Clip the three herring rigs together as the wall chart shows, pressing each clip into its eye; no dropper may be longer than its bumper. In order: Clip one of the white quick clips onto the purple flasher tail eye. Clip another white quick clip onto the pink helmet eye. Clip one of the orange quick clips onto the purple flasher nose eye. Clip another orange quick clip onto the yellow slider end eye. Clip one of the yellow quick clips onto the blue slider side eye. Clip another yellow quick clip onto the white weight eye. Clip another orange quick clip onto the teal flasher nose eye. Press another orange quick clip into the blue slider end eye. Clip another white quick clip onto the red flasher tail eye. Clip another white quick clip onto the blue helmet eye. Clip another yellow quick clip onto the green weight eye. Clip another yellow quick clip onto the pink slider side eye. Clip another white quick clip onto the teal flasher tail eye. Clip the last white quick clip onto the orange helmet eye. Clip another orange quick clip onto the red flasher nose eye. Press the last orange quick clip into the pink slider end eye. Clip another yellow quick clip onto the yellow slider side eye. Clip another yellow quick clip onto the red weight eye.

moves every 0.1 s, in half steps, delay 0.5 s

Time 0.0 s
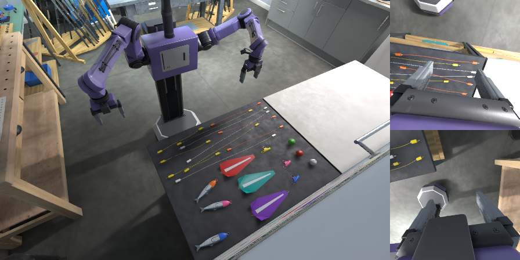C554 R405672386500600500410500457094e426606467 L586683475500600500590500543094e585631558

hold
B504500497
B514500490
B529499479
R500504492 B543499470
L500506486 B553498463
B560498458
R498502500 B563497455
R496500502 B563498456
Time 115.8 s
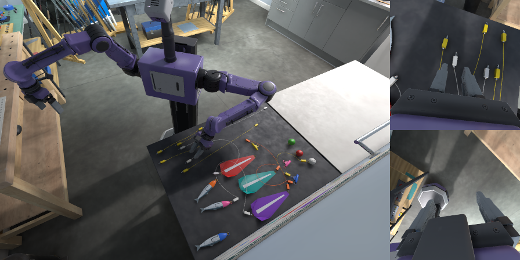C554 R326671402500600500404500529094e396606448 L501726367452581466443500582034e597668430

L441532459
L455534469
L472530481
L488522494
L496512498500500500477
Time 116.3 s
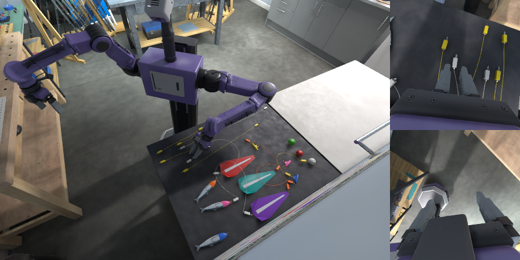C554 R326671402500600500404500529094e396606448 L499727366452581466443500582023e596668427

hold
hold
hold
L500498500
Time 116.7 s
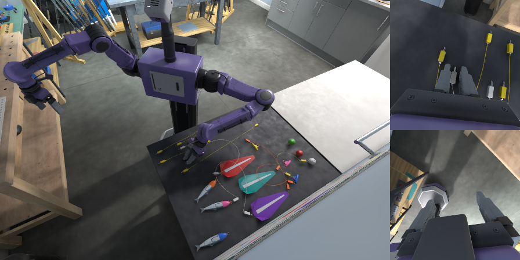C554 R326672402500600500404500529094e396606448 L491732360452581466442500582023e591670415

L500482500
L502460498500498500500
L508422486500492500500
L519392470500484500500
L537380441500478500500
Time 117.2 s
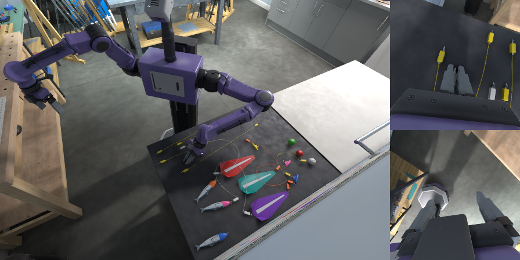C554 R326671402500600500404500529094e396606448 L491734360452581466442500582010e590670414

L556386415500472500500
L571408388500472500500
L581428372500470500500
L589452362500470500500e489496478
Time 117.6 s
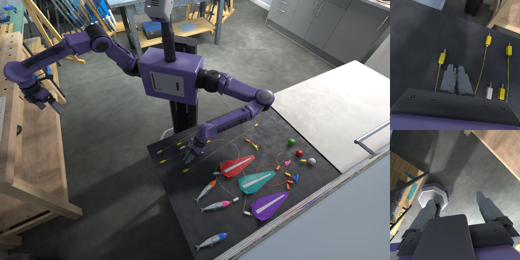C554 R326671402500600500404500529094e396606448 L491729360452581466441500581010e591669415

L594468356500470500500e487498472
L596482354500470500500e481502466
L596492352498470500500
L596502354498470500500
